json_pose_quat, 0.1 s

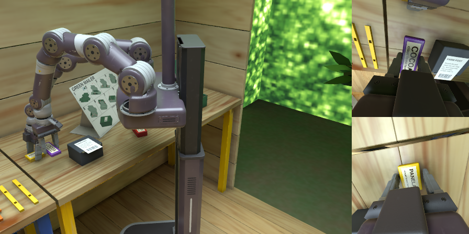R 570 -85 19, 14 14 -98, 70 -72 0, 65. L 454 19 115, 0 0 -100, -75 -66 0, 45. Base. Camera 26 1189 826, -9 -89 -45, -100 9 1
{"right": {"position": [0.570, -0.085, 0.019], "rotation": [0.039, -0.922, -0.375, -0.091], "gripper": 0.065}, "left": {"position": [0.454, 0.019, 0.115], "rotation": [0.001, 0.911, -0.413, 0.001], "gripper": 0.045}, "base": [0.000, 0.000, 0.000]}

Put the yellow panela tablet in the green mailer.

{"right": {"position": [0.570, -0.085, 0.017], "rotation": [0.039, -0.921, -0.375, -0.095], "gripper": 0.060}, "left": {"gripper": 0.040}}
